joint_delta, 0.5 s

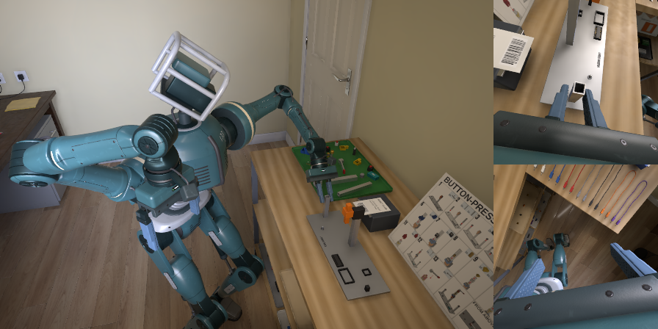R joints 2 132 25 98 -43 105 -156, 328 -351 437, 0 0 -100, 0 -100 0, 110. L joints -42 92 21 123 90 -30 164, 418 290 91, 48 -47 -74, -70 -71 -1, 25. Torso joints 346. Base. Camera 748 -670 916, -49 67 -56, 82 57 -4

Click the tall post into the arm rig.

R500500500499500500500500 L521331646537517282442500 B500500500
